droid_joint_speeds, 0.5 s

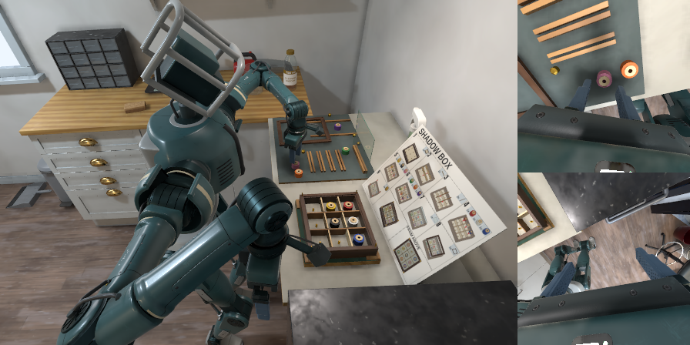R joints 169 79 -133 116 -62 115 -142, 298 -380 309, 0 1 -100, 0 -100 -1, 110. L joints 74 80 -82 138 -98 87 40, 297 288 67, -1 1 -100, -32 -95 0, 45. Torso joints 437. Base. Camera 355 -660 834, -16 73 -67, 98 17 -5

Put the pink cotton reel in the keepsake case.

[0.00, 0.00, 0.00, 0.00, 0.00, 0.00, 0.00, 0.00, -0.15, -0.03, -0.09, -0.05, -0.19, -0.16, -0.02, 0.59, 0.000, 0.000, 0.000, 0.000]
